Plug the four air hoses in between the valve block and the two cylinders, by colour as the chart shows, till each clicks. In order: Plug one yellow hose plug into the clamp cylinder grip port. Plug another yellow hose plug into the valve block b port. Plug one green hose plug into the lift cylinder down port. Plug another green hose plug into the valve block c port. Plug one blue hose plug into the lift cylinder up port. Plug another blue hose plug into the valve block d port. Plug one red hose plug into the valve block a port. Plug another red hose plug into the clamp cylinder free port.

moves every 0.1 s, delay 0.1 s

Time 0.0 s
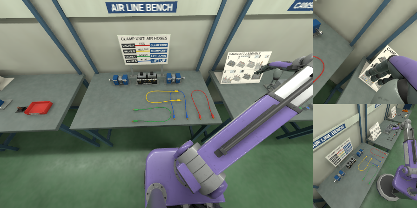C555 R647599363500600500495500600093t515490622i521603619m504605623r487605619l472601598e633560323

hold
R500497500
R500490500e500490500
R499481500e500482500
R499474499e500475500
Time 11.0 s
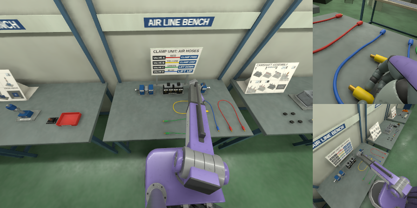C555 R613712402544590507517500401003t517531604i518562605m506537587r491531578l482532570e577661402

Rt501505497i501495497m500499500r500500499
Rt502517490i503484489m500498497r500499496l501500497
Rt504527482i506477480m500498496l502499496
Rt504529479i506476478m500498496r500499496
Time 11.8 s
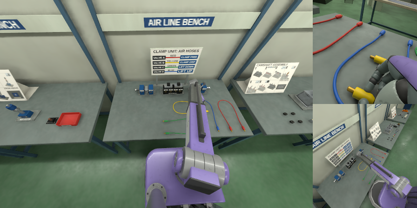C555 R613710402544590507517500401000t516535605i519558603m506533581r492530573l483531564e577660402

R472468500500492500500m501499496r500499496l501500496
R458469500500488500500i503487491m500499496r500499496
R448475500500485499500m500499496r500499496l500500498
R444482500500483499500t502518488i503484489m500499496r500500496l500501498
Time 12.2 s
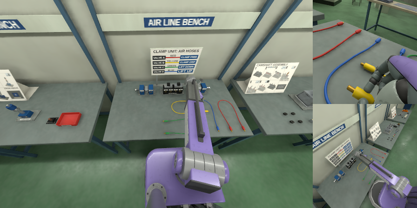C555 R602699403543590512527500404000t517534606i519558604m507532576r492529569l484530559e566649399

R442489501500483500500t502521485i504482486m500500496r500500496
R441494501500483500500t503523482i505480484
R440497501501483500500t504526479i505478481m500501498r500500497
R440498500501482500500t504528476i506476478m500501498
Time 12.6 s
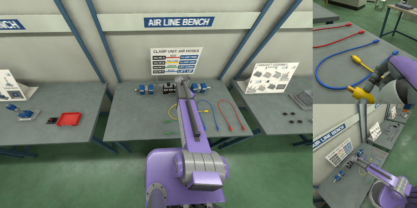C555 R579693404540589522549499413000t517535606i519558604m507532571r492528565l483531557e542645391

R440499500500482501500t505529475i507475477
R440499501500482501500
R440500501500482501500
R439500501500482500500
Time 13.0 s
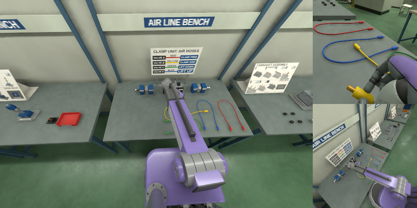C555 R554693405533589531569500427000t517535606i519558604m507533570r492528565l483531557e520644383

R439499501500482500500
R438499501501481501500
R438499501501481501500
R439500501500482501500
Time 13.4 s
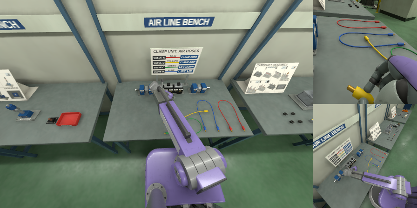C555 R529693405525589539585499448000t517535606i519558604m507533570r492528565l483531557e499644374

R439500502500482501500
R438500502500481501500
R438500502500481501500
R437501502501481501500
